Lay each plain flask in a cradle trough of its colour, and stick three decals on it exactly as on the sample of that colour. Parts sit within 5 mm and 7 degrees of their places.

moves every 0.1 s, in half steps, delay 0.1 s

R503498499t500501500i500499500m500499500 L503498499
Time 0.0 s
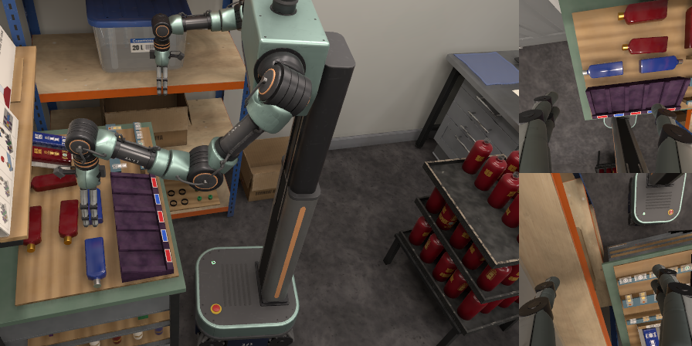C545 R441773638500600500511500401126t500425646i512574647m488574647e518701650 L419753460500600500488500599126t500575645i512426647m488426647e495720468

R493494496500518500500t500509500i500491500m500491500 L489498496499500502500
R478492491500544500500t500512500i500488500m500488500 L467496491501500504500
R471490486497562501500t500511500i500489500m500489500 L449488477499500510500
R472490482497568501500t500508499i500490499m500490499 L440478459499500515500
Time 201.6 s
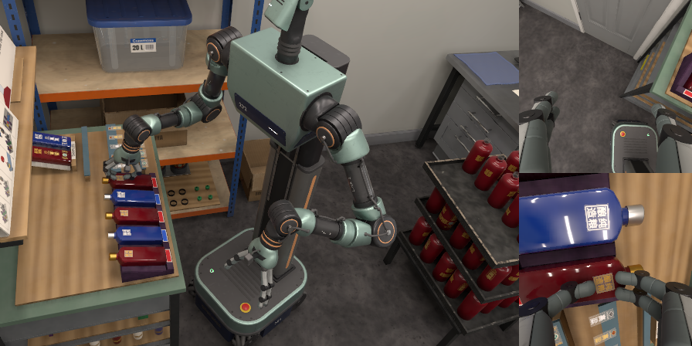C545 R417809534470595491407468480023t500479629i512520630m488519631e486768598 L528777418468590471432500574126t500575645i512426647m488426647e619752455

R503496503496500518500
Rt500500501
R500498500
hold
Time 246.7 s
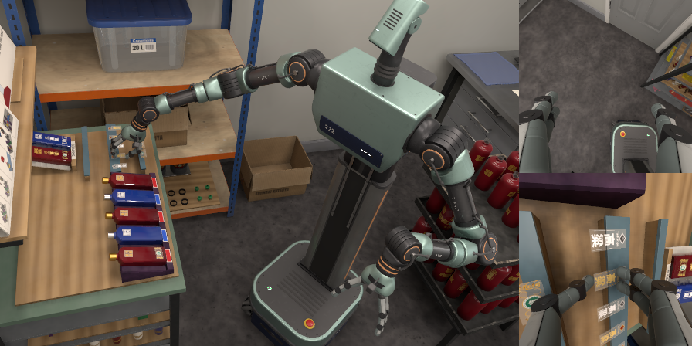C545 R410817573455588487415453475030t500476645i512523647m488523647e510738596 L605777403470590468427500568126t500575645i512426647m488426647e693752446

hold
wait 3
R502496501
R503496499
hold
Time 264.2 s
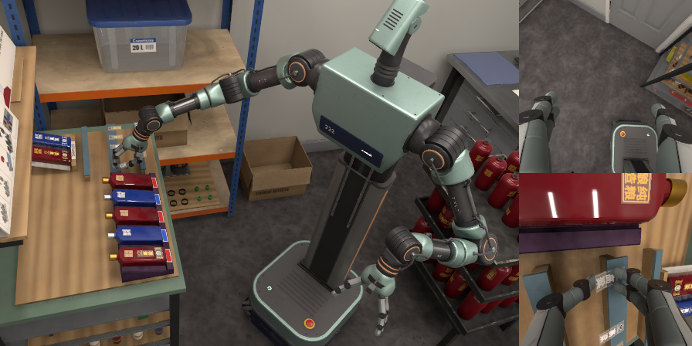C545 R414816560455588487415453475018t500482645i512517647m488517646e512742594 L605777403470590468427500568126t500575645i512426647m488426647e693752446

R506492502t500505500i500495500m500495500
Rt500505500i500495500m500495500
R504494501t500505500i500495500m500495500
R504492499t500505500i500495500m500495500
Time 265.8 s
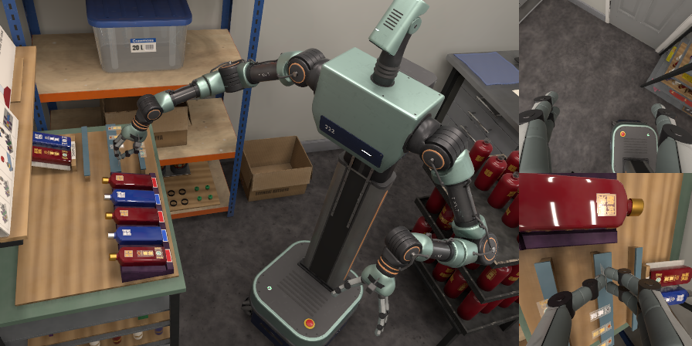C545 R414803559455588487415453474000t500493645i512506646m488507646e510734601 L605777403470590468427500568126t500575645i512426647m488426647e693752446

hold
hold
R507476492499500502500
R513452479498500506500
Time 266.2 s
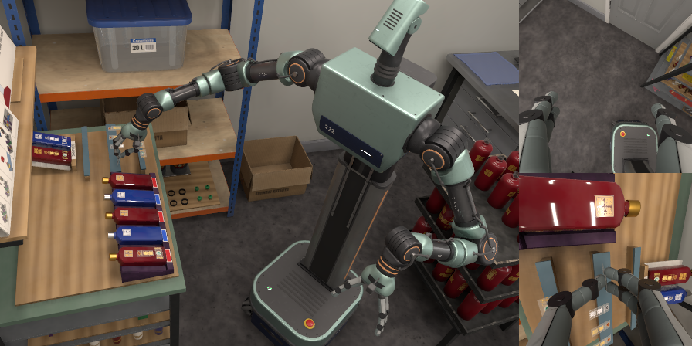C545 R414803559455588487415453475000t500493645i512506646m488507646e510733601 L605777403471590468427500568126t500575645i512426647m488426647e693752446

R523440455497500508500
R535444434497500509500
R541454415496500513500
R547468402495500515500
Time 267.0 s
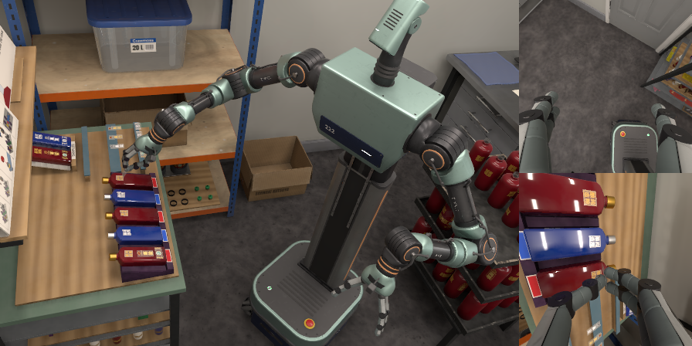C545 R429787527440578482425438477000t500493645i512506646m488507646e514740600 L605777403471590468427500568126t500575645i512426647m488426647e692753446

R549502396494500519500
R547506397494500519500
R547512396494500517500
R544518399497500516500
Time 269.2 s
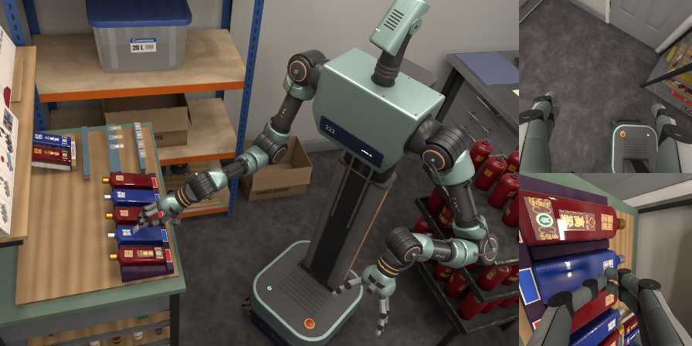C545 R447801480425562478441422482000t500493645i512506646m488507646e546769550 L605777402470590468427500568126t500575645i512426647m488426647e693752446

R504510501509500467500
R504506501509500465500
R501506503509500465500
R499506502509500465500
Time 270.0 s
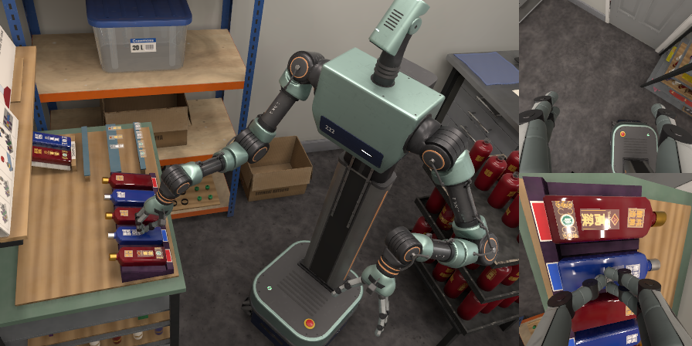C545 R448807480462592489412460474000t500493645i512506646m488507646e528760541 L605777403470590468427500568126t500575645i512426647m488426647e693752446

R496510501509500467500
R496510501508500469500
R499510502505500478500
hold
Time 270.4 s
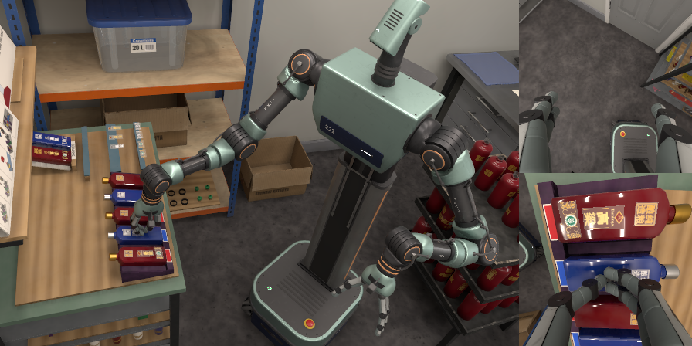C545 R447808480484599495405483472000t500493645i512506646m488506646e517751534 L605777403470590468427500568126t500575645i512426647m488426647e693752446

hold
hold
Rt500497499i500499500m500499500
R504508501i500499500
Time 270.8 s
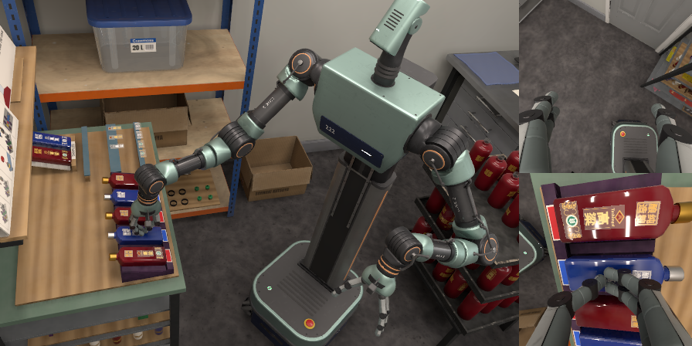C545 R447808480488599496405487472000t500493645i512506646m488506646e516749532 L605777403470590468427500568126t500575645i512426647m488426647e693752446

Rt500497499i500501500m500500501
Rt500497499m500501500
Rt500497499
Rt500497499i500501501m500502501
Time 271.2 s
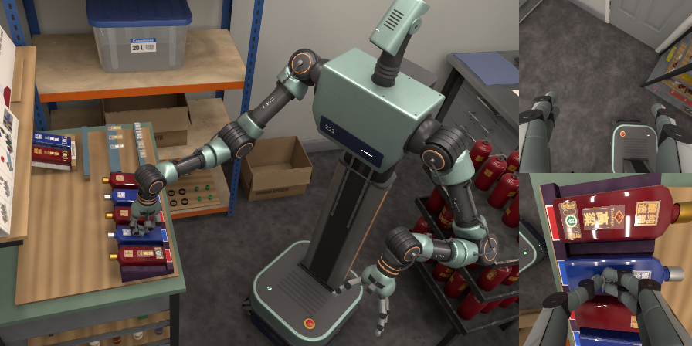C545 R447808479488599496405487472000t500489645i512505645m488505645e516749532 L605777403470590468427500568126t500575645i512426647m488426647e693752446

Rt500496499
Rt500496499i500501501
hold
Rt500492502
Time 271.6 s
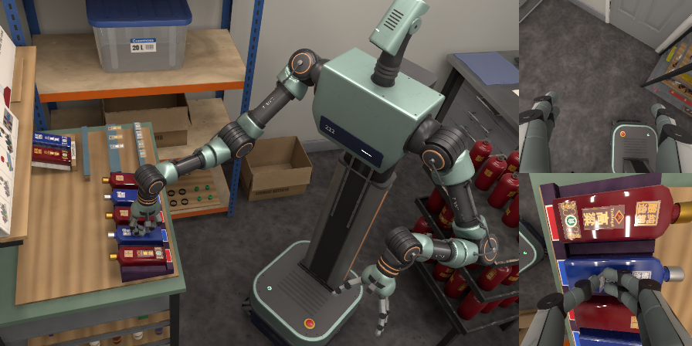C545 R447808479488599496405487472004t500484644i512505644m488505644e516749532 L605777403470590468427500568126t500575645i512426647m488426647e693752446

Rt500491502
Rt500491502
Rt500489501m500501501
Rt500490500
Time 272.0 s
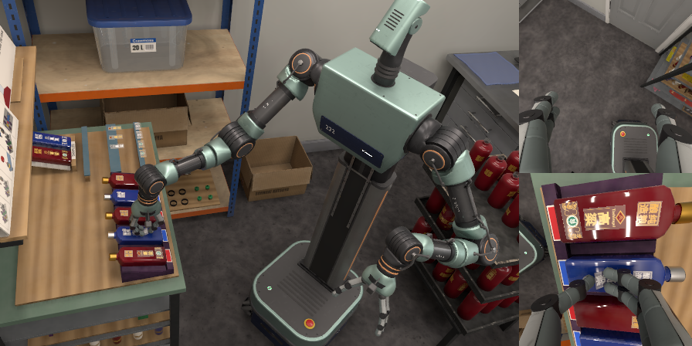C545 R447808479488599496405487472013t500475645i512505645m488505645e516749532 L605777403470590468427500568126t500575645i512426647m488426647e693752446

hold
hold
hold
hold
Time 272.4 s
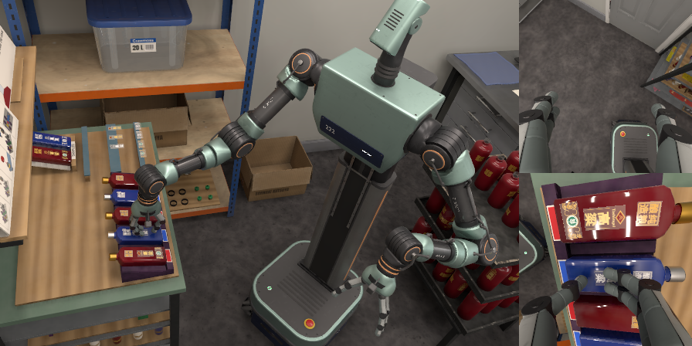C545 R447808479488599496405488472023t500466645i512505645m488505645e516749532 L605777403470590468427500568126t500575645i512426647m488426647e693752446

R503498503498500506500
R503490503496500511500
R492484499497500516500
R482484496497500516500t500499500m500501500
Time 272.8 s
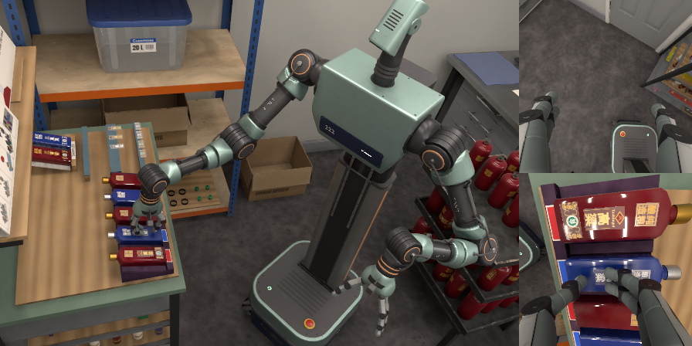C545 R447807479483598495405483472024t500465645i512506645m488506646e517751534 L605777402470590468427500568126t500575645i512426647m488426647e693752446

R480492496496500513500t500498500
R484504499497500509500
R489510501
R496512501t500499500
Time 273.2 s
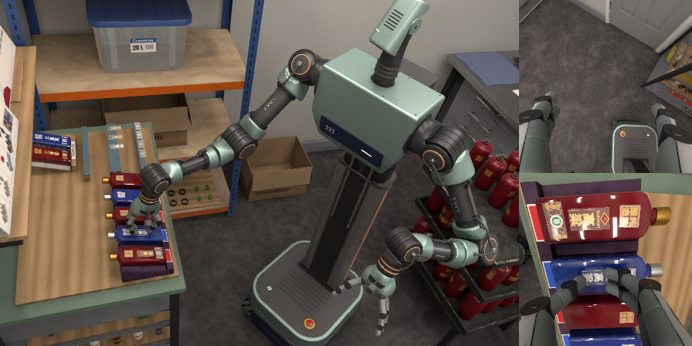C545 R443807478475597493407474473026t500464645i512506645m488507646e518752535 L605777402470590468427500568126t500575645i512426647m488426647e693752446

R498508499
R500508500
R502500501t500500501
R504492501
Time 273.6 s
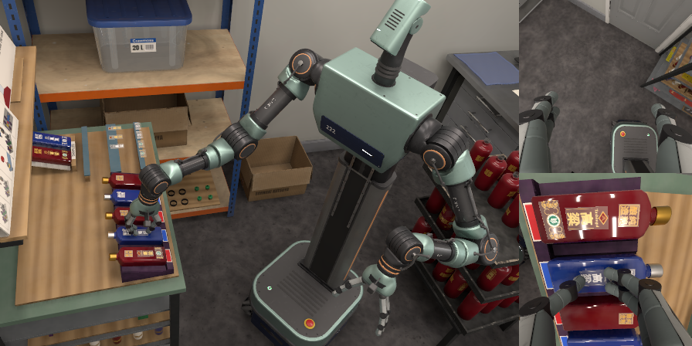C545 R443807478475597493407474473026t500463645i512506645m488506645e518751534 L606777403470590468427500568126t500575645i512426647m488426647e693752446

R506480502
R509472505
R511472506
R507476504
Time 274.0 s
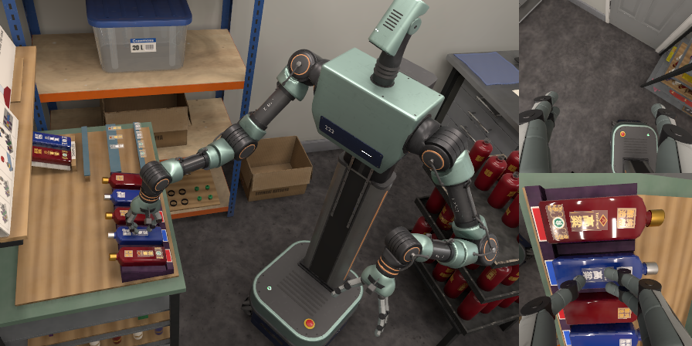C545 R444804478475597493407474473026t500463646i512506645m488507645e518752535 L605777402471590468427500568126t500575645i512426647m488426647e693752446

R503486503t500500499
hold
hold
hold
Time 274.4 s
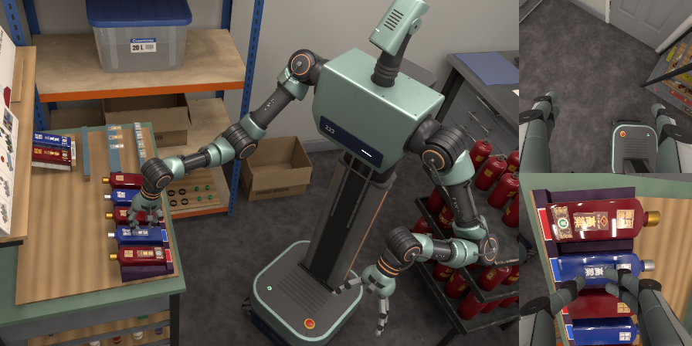C545 R444801479475597493407474473026t500463645i512506645m488507645e519753536 L605777402470590468427500568126t500575645i512426647m488426647e693752446

hold
Rt500494502i500510504m500509504
Rt500483504i500527506m500527506
Rt500470502i500544506m500547505
Rt500470498i500548500m500550500
Rt500479497i500542496m500534498
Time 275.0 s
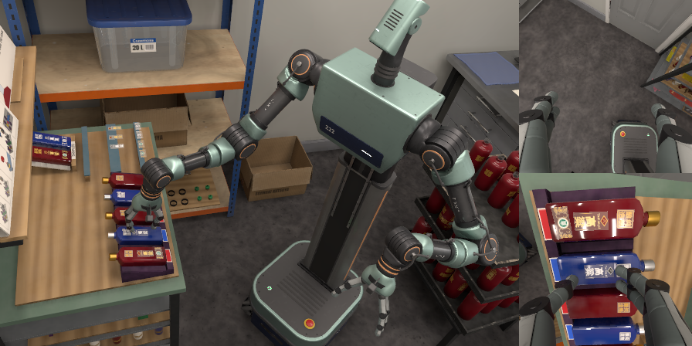C545 R444801479475597493407474473067t500446649i512530652m488531652e519753536 L605777403470590468427500568126t500575645i512426647m488426647e693752446

Ri500528494m500525494
Rt500498500m500514496
Rt500498500
R501496504t500503499i500498499m500499498
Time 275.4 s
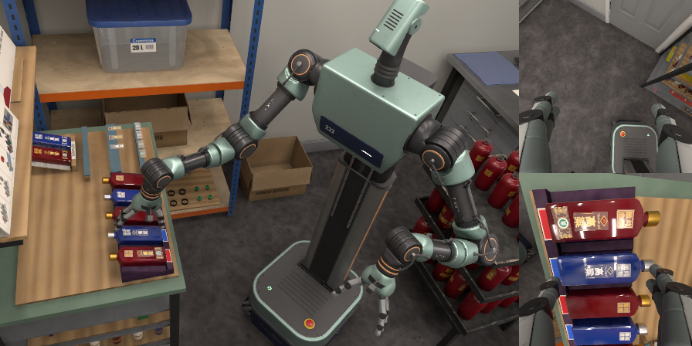C545 R444801479475597493407474473126t500426646i512571648m488570648e519753536 L605777403470590468427500568126t500575645i512426647m488426647e693752446

R503484522t500511499i500489499m500490499
R505472548501500498500i500489499m500489499
R503470581501500496500t500511499i500489499m500489499
R497474604502500494500t500508500i500488500m500488500
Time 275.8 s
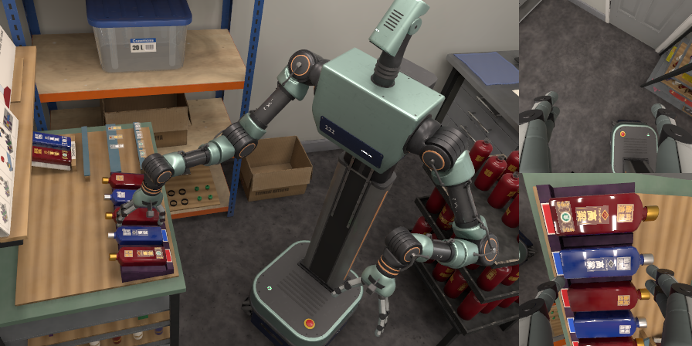C545 R445798483476597493407475473111t500435646i512563647m488563647e518754540 L605777402470590468427500568126t500575645i512426647m488426647e693752446

R494484618501500492500t500506500i500487500m500488500
R493490624501500490500t500505500i500487500m500487500
R492496626503500491500t500506500i500487495m500488496
R493500624503500491500t500507500i500487490m500488491
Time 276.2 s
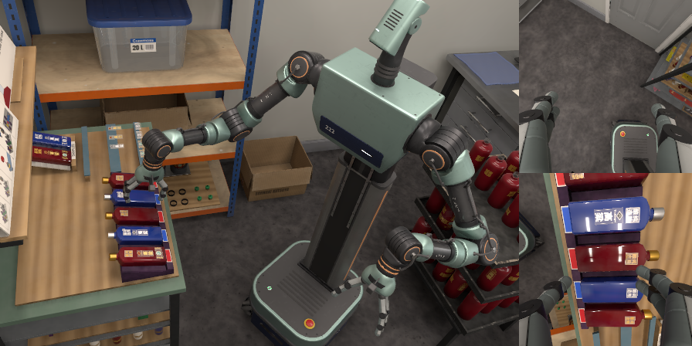C545 R444795506480598494406479472088t500444646i512549646m488549646e514754562 L605777403470590468427500568126t500575645i512426647m488426647e693752446

R492504620503500491500t500509500i500487485m500486485
R491506621503500491500t500509497i500489489m500489488
R491508623503500491500t500510494i500490494m500490493
R491510621501500490500t500509490i500495498m500492498
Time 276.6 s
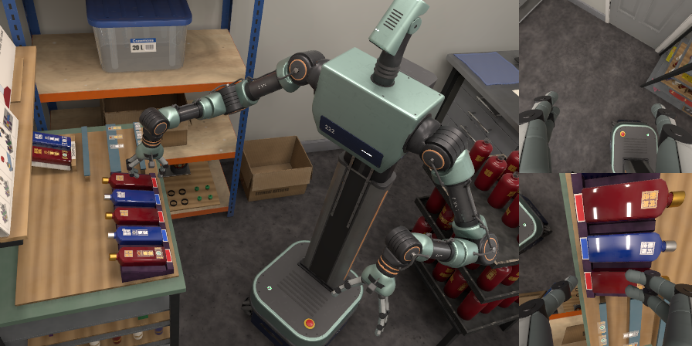C545 R441796533487599496405486472061t500453645i512531633m488532633e510744586 L605777403470590468427500568126t500575645i512426647m488426647e693752446

R492514620501500490500t500513486i500494499
R492518620503500492500t500511490
R492526613503500492500t500509494
R493530605502500494500t500506498i500499500
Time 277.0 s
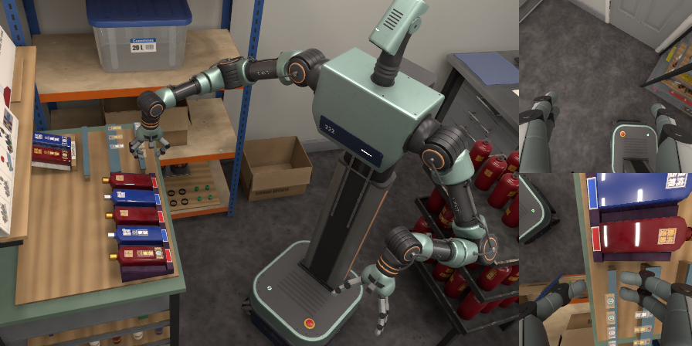C545 R439799558494600498404493472039t500468631i512525631m488524631e509730603 L605777403470590468427500568126t500575645i512426647m488426647e693752446

R493536584501500496500t500497503i500499500m500498499
R496534558501500496500t500503500i500500501m500500499
R501522530i500500501
Ri500501500m500501500
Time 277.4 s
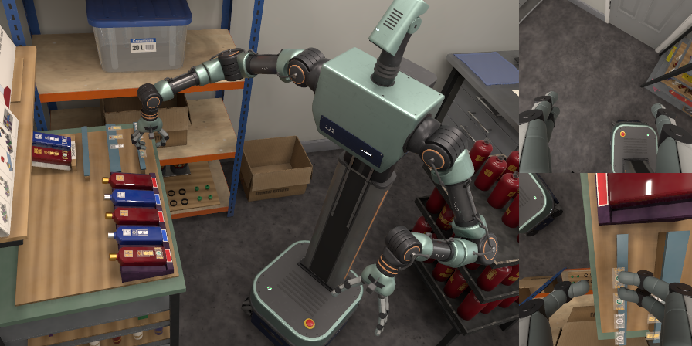C545 R437807576498600499404497472035t500471631i512523631m488523630e509726606 L605777403470590468427500568126t500575645i512426647m488426647e693752446

Ri500500499
hold
hold
R502498501
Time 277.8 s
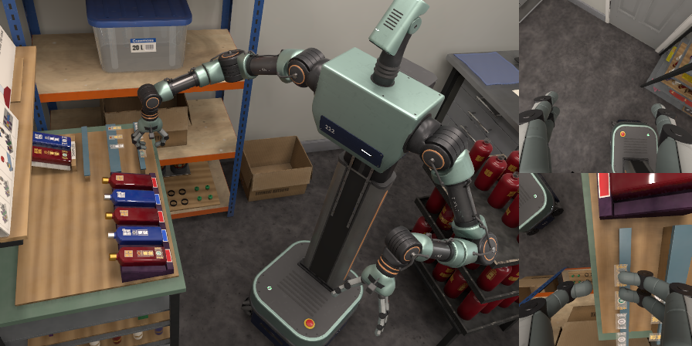C545 R437808578498600499404498472031t500475629i512523630m488524630e509727606 L605777403470590468427500568126t500575645i512426647m488426647e692753446

B499496500
B496485500
B491469500
B488456500
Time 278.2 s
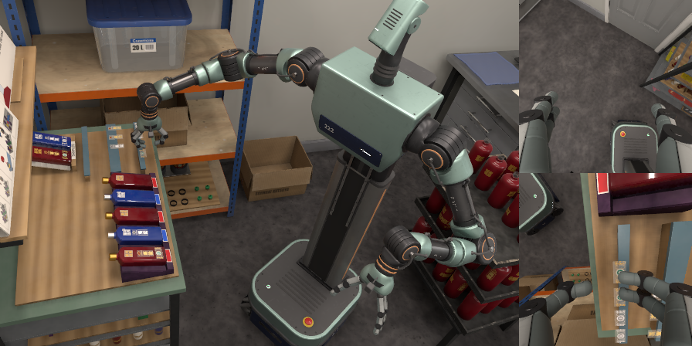C545 R436807580498600500404498472031t500475629i512523630m488524630e508727608 L604778405470590469427499568126t500575645i512426647m488426647e691752448

B486449500
B486448500
B488456500
B492471500
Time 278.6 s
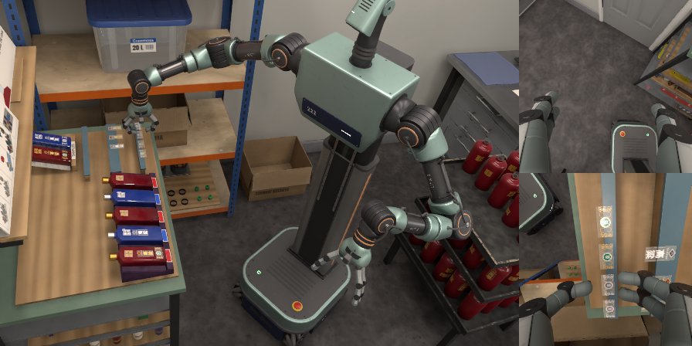C545 R423809600498600499404498472031t500475629i512523630m488524630e497727626 L591777426471590468427500568126t500575645i512426647m488426647e680752466

B496487500
hold
hold
hold
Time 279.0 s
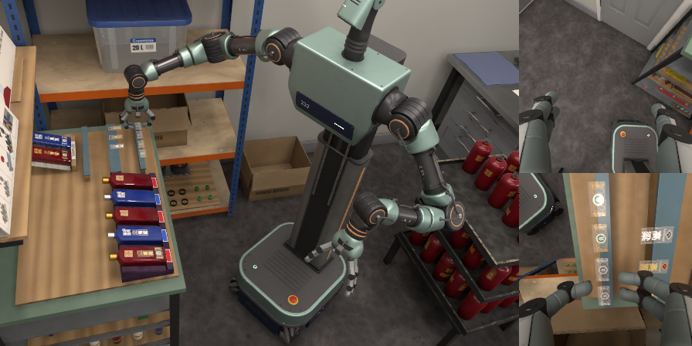C545 R421808604498600499404498472031t500475629i512523630m488524630e493727634 L589777429471590468427500568126t500575645i512426647m488426647e677752472

hold
hold
hold
hold
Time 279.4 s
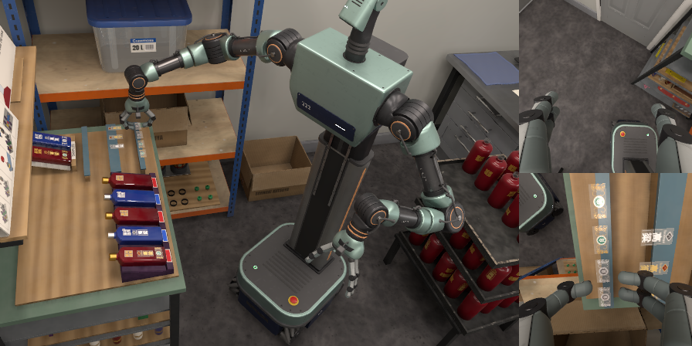C545 R420808604498600499404498472031t500475629i512523630m488524630e493727633 L588777430470590468427500568126t500575645i512426647m488426647e676753473

hold
hold
hold
R502514501
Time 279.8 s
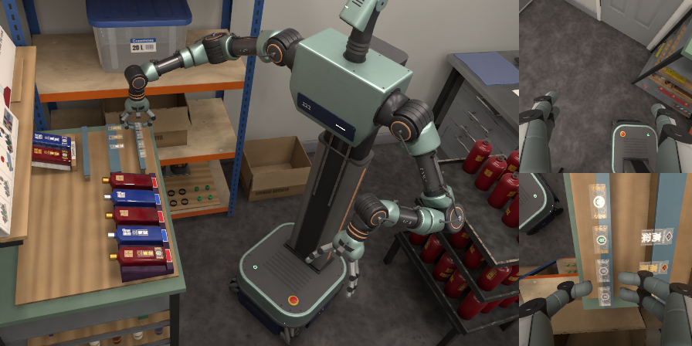C545 R421808604498600499404498472031t500475629i512523630m488524630e493727633 L589777429470590468427500568126t500575645i512426647m488426647e676753473

R502528501
R504534501
R502530501
R503518499
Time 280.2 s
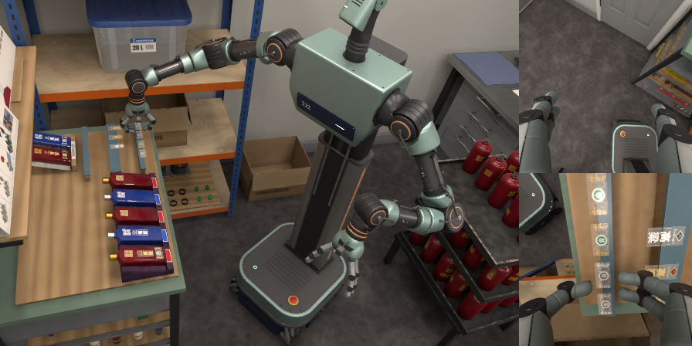C545 R421814604498600499404498472031t500475629i512523630m488524630e494731630 L589777429471590468427500568126t500575645i512426647m488426647e676752473

hold
hold
R503496503
hold
